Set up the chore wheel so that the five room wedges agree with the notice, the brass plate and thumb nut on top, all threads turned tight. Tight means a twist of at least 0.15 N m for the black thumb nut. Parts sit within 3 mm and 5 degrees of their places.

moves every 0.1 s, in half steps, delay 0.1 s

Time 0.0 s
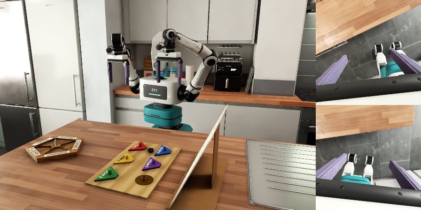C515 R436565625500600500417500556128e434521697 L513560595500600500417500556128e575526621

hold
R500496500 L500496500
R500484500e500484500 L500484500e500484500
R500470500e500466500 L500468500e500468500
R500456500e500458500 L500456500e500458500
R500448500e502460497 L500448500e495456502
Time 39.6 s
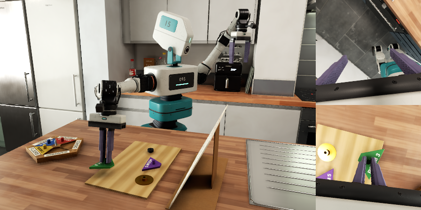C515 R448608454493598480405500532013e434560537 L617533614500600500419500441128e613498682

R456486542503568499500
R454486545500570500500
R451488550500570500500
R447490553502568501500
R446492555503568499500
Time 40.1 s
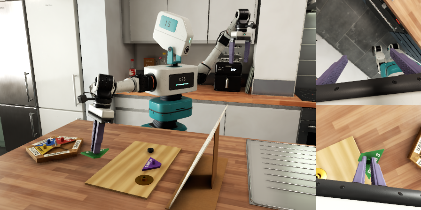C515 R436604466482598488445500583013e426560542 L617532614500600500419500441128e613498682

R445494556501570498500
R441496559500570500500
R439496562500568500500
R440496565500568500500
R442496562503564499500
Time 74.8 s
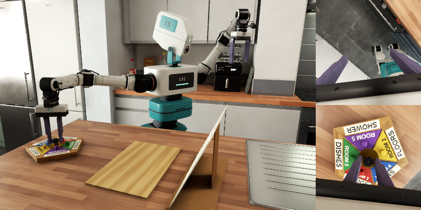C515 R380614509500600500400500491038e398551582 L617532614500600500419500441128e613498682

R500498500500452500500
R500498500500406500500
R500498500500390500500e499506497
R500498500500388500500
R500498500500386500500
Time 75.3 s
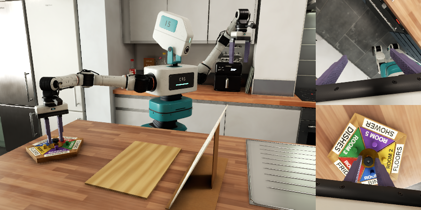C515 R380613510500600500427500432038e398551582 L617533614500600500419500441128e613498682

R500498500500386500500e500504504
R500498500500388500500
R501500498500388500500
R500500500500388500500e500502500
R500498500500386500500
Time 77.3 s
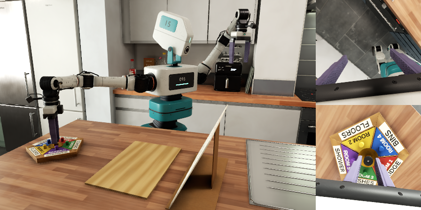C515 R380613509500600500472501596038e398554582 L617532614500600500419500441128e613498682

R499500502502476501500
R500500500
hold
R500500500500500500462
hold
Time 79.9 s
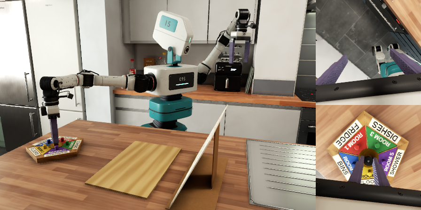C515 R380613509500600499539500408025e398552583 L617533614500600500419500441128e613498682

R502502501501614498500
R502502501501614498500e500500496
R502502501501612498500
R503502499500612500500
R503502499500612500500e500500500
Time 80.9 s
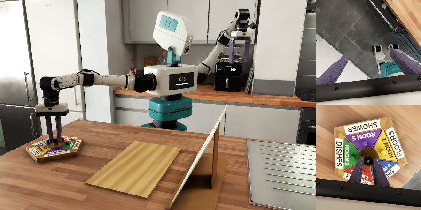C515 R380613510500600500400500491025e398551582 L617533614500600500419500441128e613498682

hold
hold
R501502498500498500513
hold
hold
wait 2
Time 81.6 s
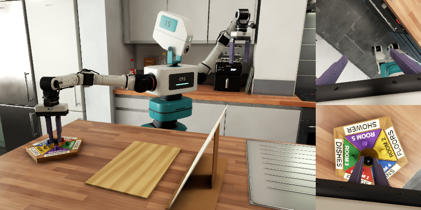C515 R380613510500600500400500492033e398551582 L617532614500600500419500441128e613498682

hold
hold
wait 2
R499500502500454500500
R499500502500406500500e498508499
R500500500500388500500
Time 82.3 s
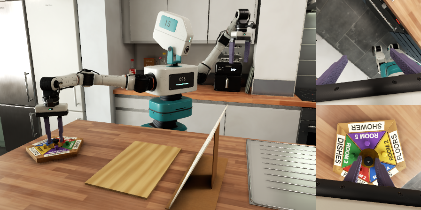C515 R380613510500600500405500468038e398551582 L617532614500600500419500441128e613498682

R501500498500388500500
R500500500500388500500
R500498500500388500500e499506497
R498498499500388500500
R500500500500388500500
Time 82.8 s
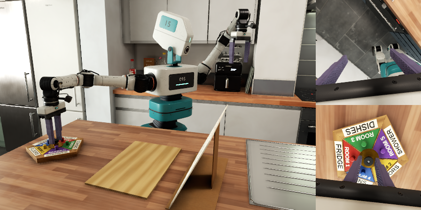C515 R380613509500600500481500402038e398552582 L617532614500600500419500441128e613498682

R500500500500388500500e500502500
R500500500500388500500
R500500500500388500500
R500500500500388500500e499508502
R500500500500388500500
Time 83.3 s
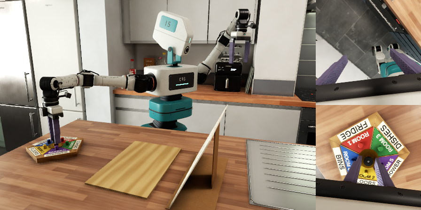C515 R380613510500600500576500435038e398552582 L617532614500600500419500441128e613498682

R500500500500388500500
R500500500500388500500
R500500500500388500500e500504504
R500500500500390500500
R500500500500390500500
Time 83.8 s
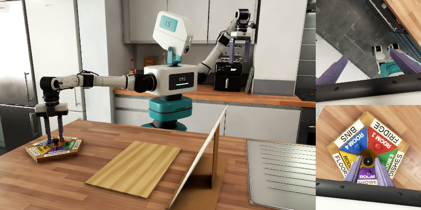C515 R380613510500600500594500535038e398553582 L617533614500600500419500441128e613498682

R500500500500388500500e499504497
R500500500500388500500
R500500500501388498500
R500500500500388500500
R500500500500388500500e500504500
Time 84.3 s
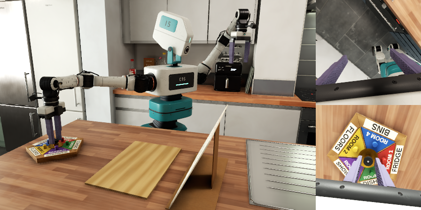C515 R380613510500600500516500599038e398553582 L617532614500600500419500441128e613498682

R500500500500388500500
R500500500500388500500
R500500500500396500500e500504500
R500500500500434500500
hold
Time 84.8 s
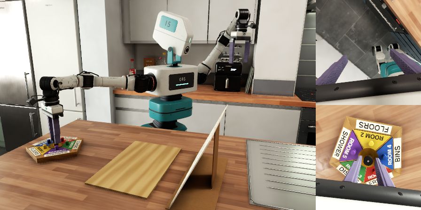C515 R380613510501600500426501568038e398554582 L617532614500600500419500441128e613498682

hold
hold
R500500500500500500462
hold
hold
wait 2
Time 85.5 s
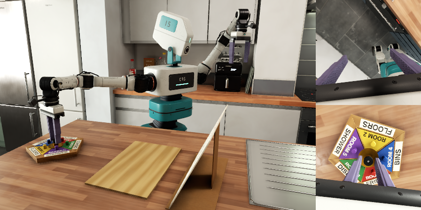C515 R380613510500600500423501564038e398554582 L617532614500600500419500441128e613498682

hold
hold
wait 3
R500500500502548501500
R500500500502594501500
R500500500500610500500e499502497
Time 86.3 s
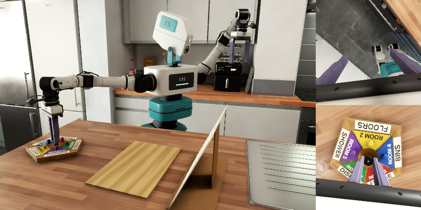C515 R380613510500600500441500581025e398554582 L617532614500600500419500441128e613498682

R500500500500612500500
R500500500500612500500
R500500500500612500500
R500500500500612500500e499502497
R499500502500612500500
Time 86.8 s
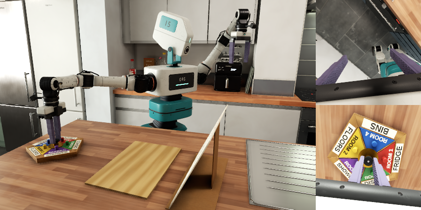C515 R380613509500600500541500591025e398553582 L617532614500600500419500441128e613498682

R499500502500612500500
R499502502500612500500e499498497
R500502500500612500500
R500502500500612500500
R499502502500612500500e499504502
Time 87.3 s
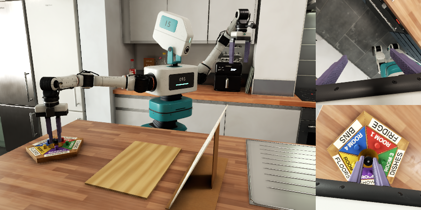C515 R380613509500600500600500509025e398553582 L617532614500600500419500441128e613498682

R499502502500612500500
R500502500500612500500
R502502501500612500500
R502502501500612500500e500498500
R502502501500612500500
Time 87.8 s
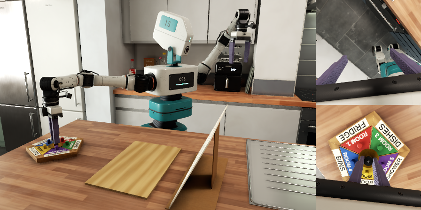C515 R380613509500600500557500418025e398552582 L617533614500600500419500441128e613498682

R502502501500612500500
R502502501500612500500e499502497
R502502501500612500500
R500502500500612500500
R500502500500612500500
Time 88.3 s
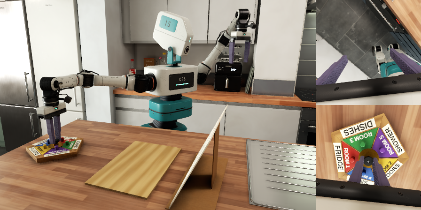C515 R380613510500600500456500410025e398552582 L617532614500600500419500441128e613498682

R500502500500612500500e500502500
R500502500498612499500
R500502500498604499500
R500502500500566500500
hold
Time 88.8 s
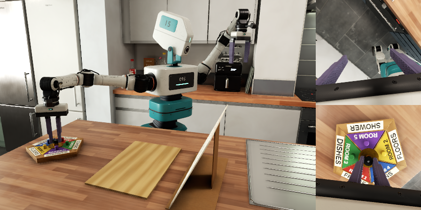C515 R380613510500600500401500487025e398551582 L617533614500600500419500441128e613498682

hold
R500502500500500500500
hold
R500502500500500500513
hold
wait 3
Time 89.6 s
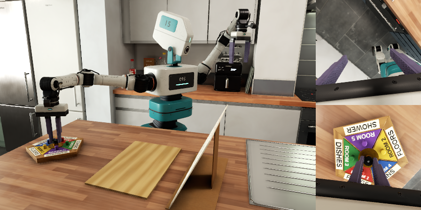C515 R380613510500600500400500492033e398551582 L617533614500600500419500441128e613498682

hold
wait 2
R500500500500452500500e499508502
R500500500500404500500
R500500500500388500500
R500500500500386500500
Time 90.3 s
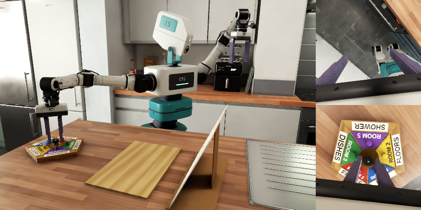C515 R380614510500600500409500458038e398552583 L617532614500600500419500441128e613498682

R500500500500386500500e500504500
R500498500500386500500
R500498500500386500500
R500500500500386500500e499506497
R500500500500388500500
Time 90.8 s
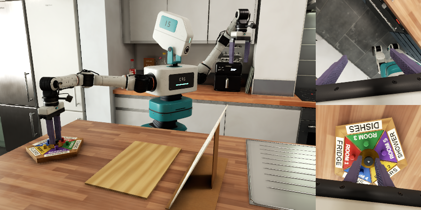C515 R380613510500600500494500400038e398551582 L617532614500600500419500441128e613498682

R500500500500388500500
R500500500500386500500e500502500
R500500500498386499500
R500500500500386500500
R500500500500386500500e500506500
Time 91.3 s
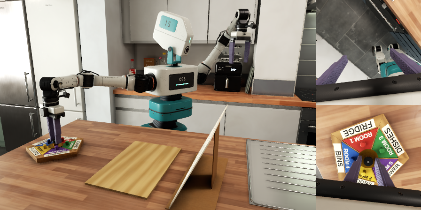C515 R380613510500600500584500446038e398553582 L617533614500600500419500441128e613498682

R501500498500386500500
R498500499500388500500
R500500500500388500500
R500500500500386500500e500506504
R500500500500386500500
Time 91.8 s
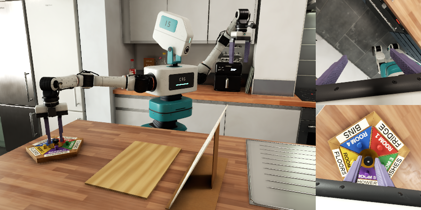C515 R380613509500600500588500548038e398553582 L617532614500600500419500441128e613498682

R500500500500386500500
R500500500500388500500e499504497
R500500500500396500500
R500500500500434500500
R500500500500476500500
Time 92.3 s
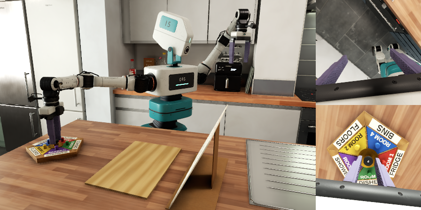C515 R380613510500600500502500600038e398554582 L617532614500600500419500441128e613498682

hold
hold
R500500500500500500462
hold
hold
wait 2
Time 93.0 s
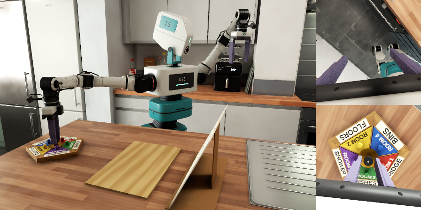C515 R380613510500600500491500600037e398554582 L617532614500600500419500441128e613498682

hold
hold
hold
R500502500500546500500
R500502500500590500500
R500502500500606500500e499502497
